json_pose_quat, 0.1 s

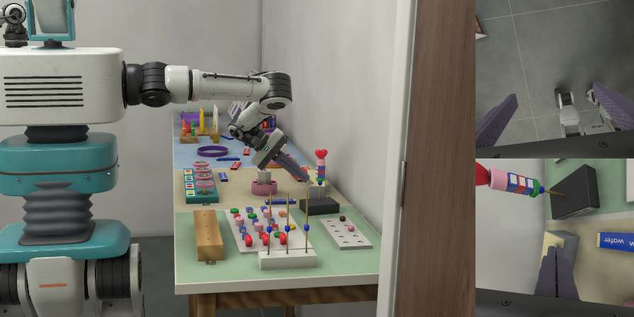R 298 -687 75, -19 -76 -62, 15 60 -79, 1. L 406 172 312, 0 0 -100, 0 -100 0, 128. Base. Camera -1341 -281 556, 96 -11 -24, -12 -99 0
{"right": {"position": [0.298, -0.687, 0.075], "rotation": [0.053, -0.110, -0.892, 0.435], "gripper": 0.001}, "left": {"position": [0.406, 0.172, 0.312], "rotation": [0.001, 1.000, 0.001, 0.000], "gripper": 0.128}, "base": [0.000, 0.000, 0.000]}

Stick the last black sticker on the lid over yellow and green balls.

{"right": {"position": [0.299, -0.679, 0.096], "rotation": [0.052, -0.108, -0.894, 0.433], "gripper": 0.005}}
